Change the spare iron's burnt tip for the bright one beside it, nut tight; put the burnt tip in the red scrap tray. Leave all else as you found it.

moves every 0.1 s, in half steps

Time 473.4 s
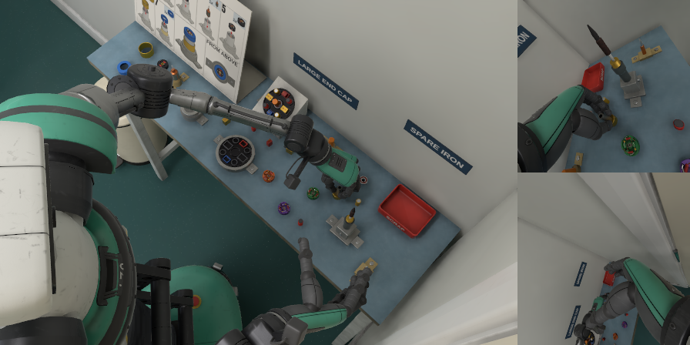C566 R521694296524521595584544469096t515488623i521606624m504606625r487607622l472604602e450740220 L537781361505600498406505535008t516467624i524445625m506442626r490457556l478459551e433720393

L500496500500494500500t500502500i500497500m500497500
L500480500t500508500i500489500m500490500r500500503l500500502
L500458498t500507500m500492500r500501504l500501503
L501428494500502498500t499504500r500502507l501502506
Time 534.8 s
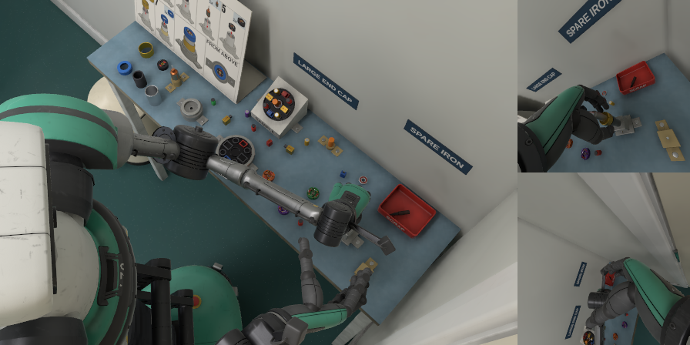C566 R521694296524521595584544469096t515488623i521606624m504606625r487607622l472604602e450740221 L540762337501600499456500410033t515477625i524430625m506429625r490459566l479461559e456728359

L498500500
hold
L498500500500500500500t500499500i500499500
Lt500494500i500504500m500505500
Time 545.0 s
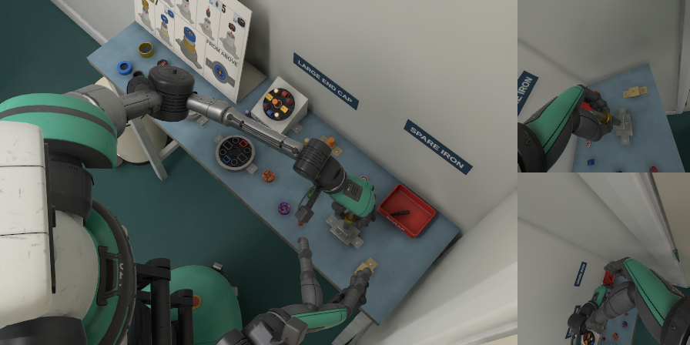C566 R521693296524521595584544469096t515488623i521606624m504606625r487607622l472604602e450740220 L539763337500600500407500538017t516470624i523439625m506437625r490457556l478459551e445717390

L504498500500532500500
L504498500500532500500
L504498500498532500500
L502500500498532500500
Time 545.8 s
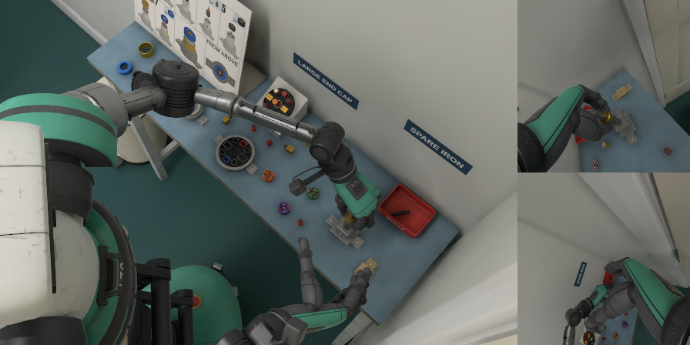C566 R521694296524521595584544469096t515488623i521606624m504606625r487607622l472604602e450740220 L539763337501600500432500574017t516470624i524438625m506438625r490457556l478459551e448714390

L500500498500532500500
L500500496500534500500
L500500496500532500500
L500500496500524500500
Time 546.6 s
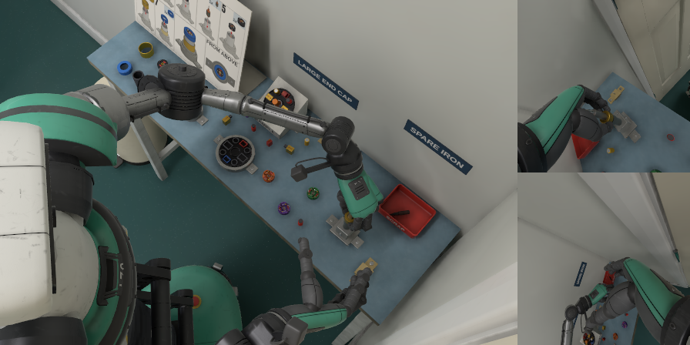C566 R521694296524521595584544469096t515488623i521606624m504606625r487607622l472604602e450740220 L539763337501600500450500586016t516469624i524438625m506438625r490457556l478459551e451713388

L500500498
hold
L500500498500502500500
L500498498500512500500
L500498498500522500500
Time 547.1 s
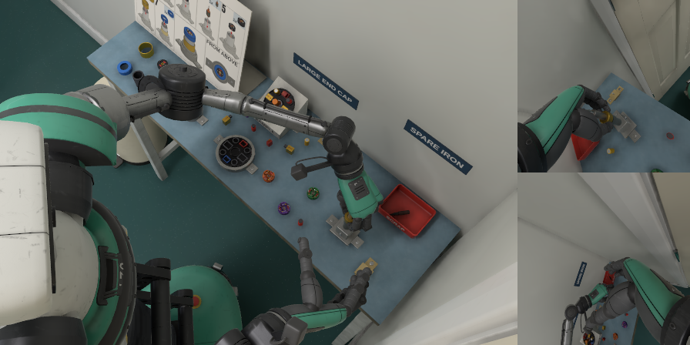C566 R521694296524521595584544469096t515488623i521606624m504606625r487607622l472604602e450740220 L539763337501600500454500589016t515469624i524438625m505438625r490457556l478459551e452713388

L500500498500528500500
L500500498500530500500
L500500498500532500500
L500500498500532500500
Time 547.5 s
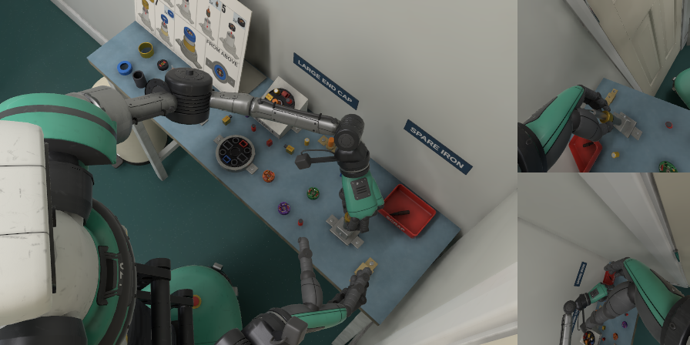C566 R521694296524521595584544469096t515488623i521606624m504606625r487607622l472604602e450740220 L539763338501600500473501596016t516469624i524438625m505439625r490457556l478459551e455712385

L500500498500524500500t496469487i497514495
L500500498500518500500
L498500498500512500500
L500500500500496500500
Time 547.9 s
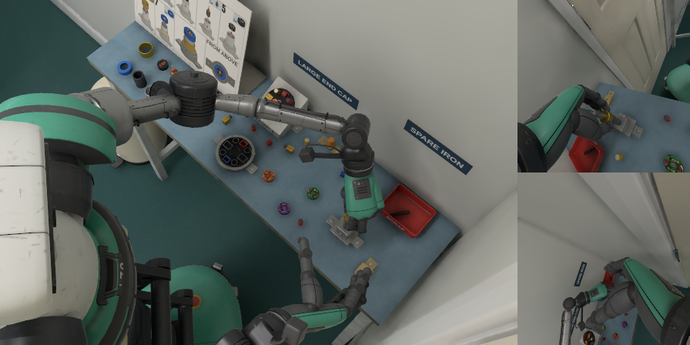C566 R521694296524521595584544469096t515488623i521606624m504606625r487607622l472604602e450740220 L539763338502600500483501598016t517469624i523437625m505439625r490457556l478459551e458711383

Lt494469487m501513494
hold
hold
hold
L500500498500512500500t493469487
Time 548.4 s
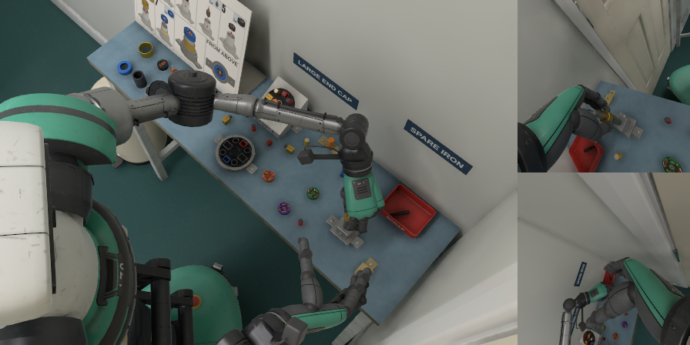C566 R521694296524521595584544469096t515488623i521606624m504606625r487607622l472604602e450740220 L540763338501600500479501598016t517469624i524437625m505439625r490457556l478459551e457712383

L500500498500524500500
L500500498500530500500
L498500498500528500500
L498500500500522500500
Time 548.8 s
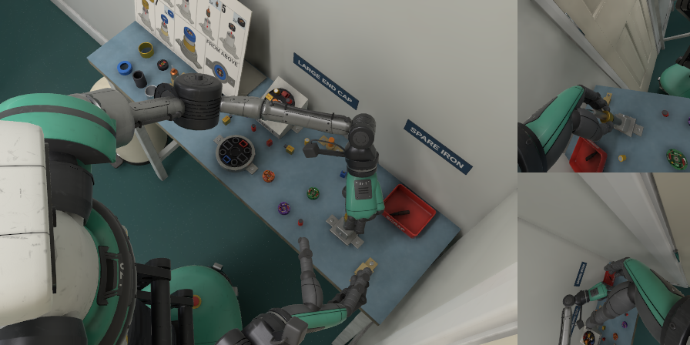C566 R521694296524521595584544469096t515488623i521606624m504606625r487607622l472604602e450740220 L540763338501600499495501600016t517469624i523437625m505439625r490457556l478459551e461710380

L500500500500492500500t492469486m501512494
hold
hold
hold
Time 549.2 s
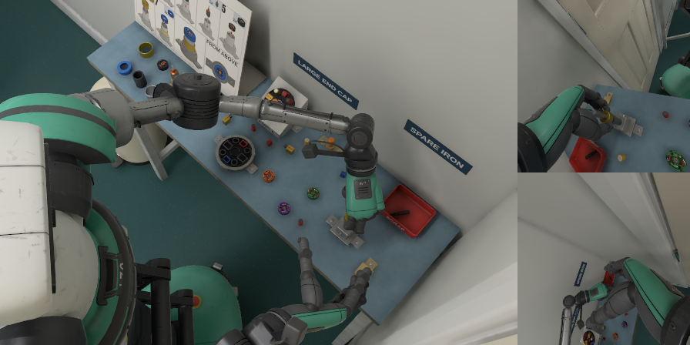C566 R521693296524521595584544469096t515488623i521606624m504606625r487607622l472604602e450740220 L540762338502600499491501600017t515469624i524437625m507438625r490457556l478459551e460711381

hold
Lt495484495i499508498m500507498
Lt500499500i499500500m500500501
Lt500501500i500499500m500499500
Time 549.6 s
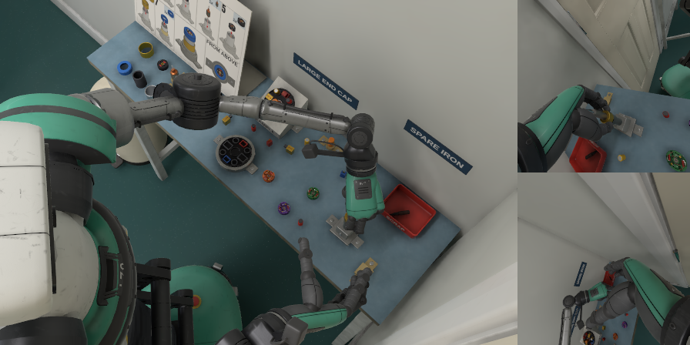C566 R521694296524521595584544469096t515488623i521606624m504606625r487607622l472604602e450740220 L540762338502600499491501600018t516470625i524436625m507438626r490457556l478459551e460711381

Lt499501500i500498500m500498500
Lt499501499i500498499m500498499
Lt499502500i500497500m500497500
Lt499508499i500492500m500491499r500502504l500500502
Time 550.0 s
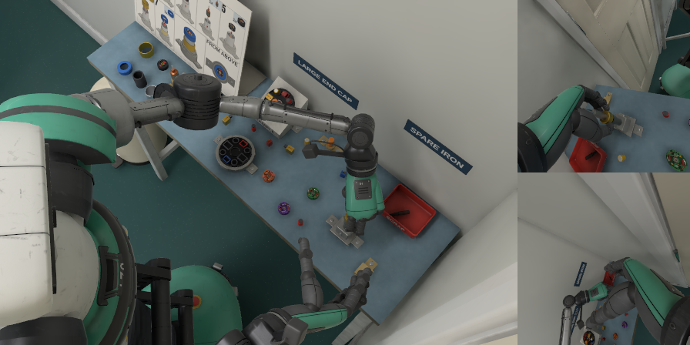C566 R521694296524521595584544469096t515488623i521606624m504606625r487607622l472604602e450740220 L540763338501600499491501600025t516473625i524433625m507434625r490457556l478459551e460711381

Lt499509500m500490500l500501503
Lt499506500m500494500r500502507l501503504
Lt500502500i500499500l501502505
L500488500500496500500r500501504l500500503
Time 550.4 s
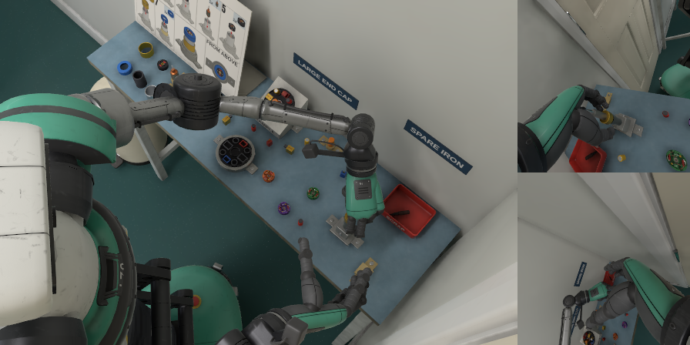C566 R521694296524521595584544469096t515488623i521606624m504606625r487607622l472604602e450740220 L540763338501600499491501600039t515480624i524427625m507426625r490460562l479461556e460711381

L500470500500492500500l500500503
L500442500500484500500r500500502
L500414500500478502500r500500502
L496402500500474502500l500500501
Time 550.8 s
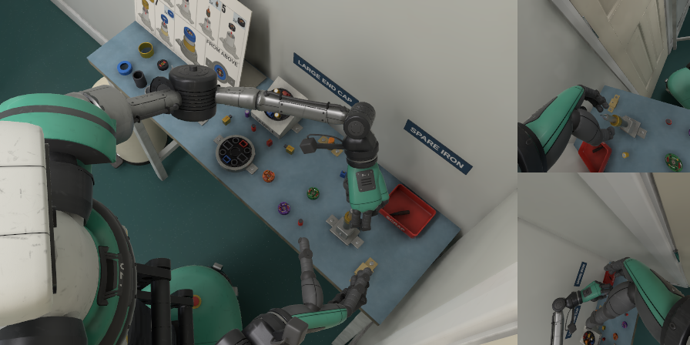C566 R521694296524521595584544469096t515488623i521606624m504606625r487607622l472604602e450740220 L540749338501600500479501598038t515480624i524427625m507426625r490460565l478461559e458709384

L490406499500472502500
L480426502498470496500
L472448503497468488500
L461466504494468481500e430496558
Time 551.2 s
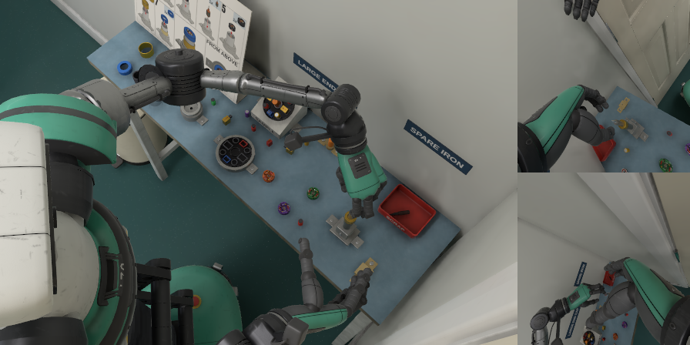C566 R521694296524521595584544469096t515488623i521606624m504606625r487607622l472604602e450740220 L536737338505600499461502592038t515480624i524427625m507426625r490460566l478461559e452706392

L451474503492468479500
L447478503492466479500
L447480503492466481500
L448478501492466481500
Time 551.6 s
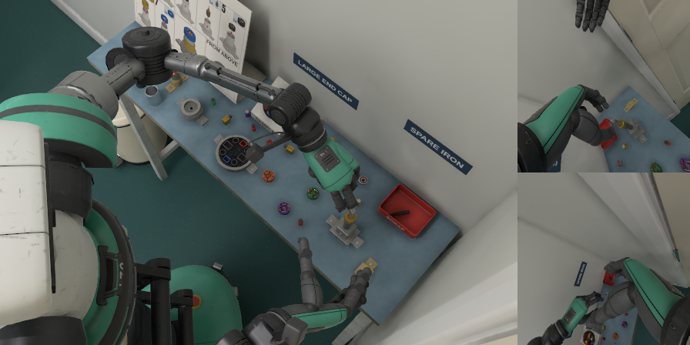C566 R521694296524521595584544469096t515488623i521606624m504606625r487607622l472604602e450740220 L526731339521598497440515578038t515480624i524427625m507427625r490460566l478461559e436704403

L448478501492468479500
L454482502494472481500
L464486501495478485500
L478490500497486492500
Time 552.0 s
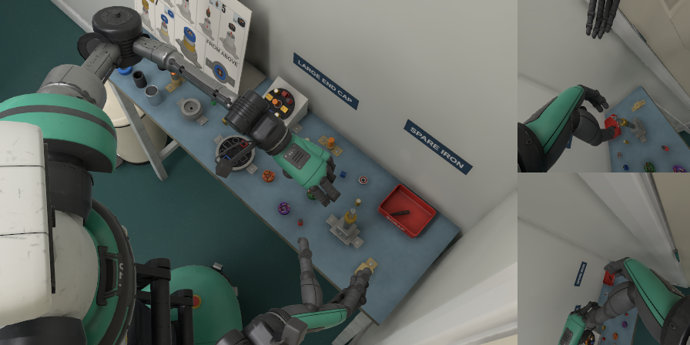C566 R521693296524521595584544469096t515488623i521606624m504606625r487607622l472604602e450740220 L517728339534594498429526565038t515480624i524427625m507427625r490460566l478461559e422697410

hold
L500500500498498500500
hold
hold
hold
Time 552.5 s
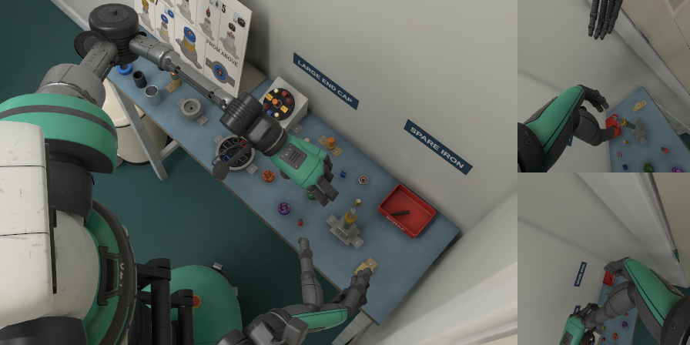C566 R521694296524521595584544469096t515488623i521606624m504606625r487607622l472604602e450740220 L517727339534594498428528564038t515480624i524427625m507427625r490460566l478461559e420696411

hold
L514504497501498506500t500498500i500501500m500502500
L534512497501496514500t500495499
L559522496500492524500t500498500
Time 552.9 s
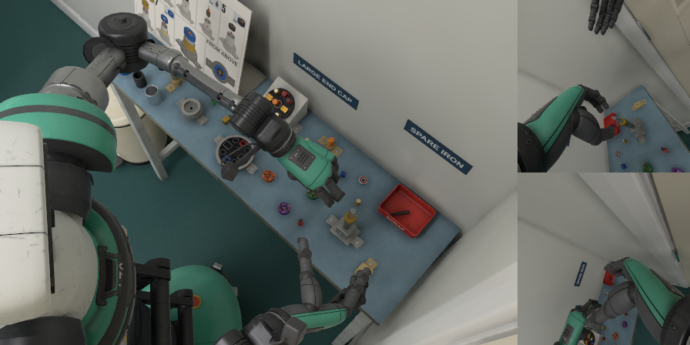C566 R520693296524521595584544469096t515488623i521606624m504606625r487607622l472604602e450740220 L521729338528596499425523563034t515477624i524428625m507428625r490460566l478461559e424700409

L573528495501490530500t500495499i500502500m500502499
L577532491501490534500t500501500i500500501m499500500
L575534491501492534500m500499500
L559542492500494526500t500503501i500499500
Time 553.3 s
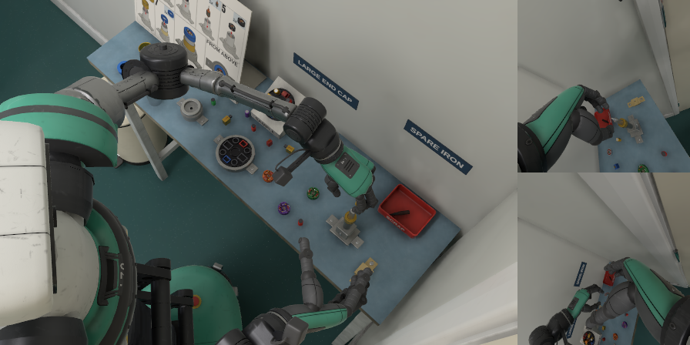C566 R521694296524521595584544469096t515488623i521606624m504606625r487607622l472604602e450740220 L536736337505600500419504558034t515477624i524428626m506428625r490460566l478461559e443708397

L541552496500496516500
L518570500
L506578501
L500578502500498500500
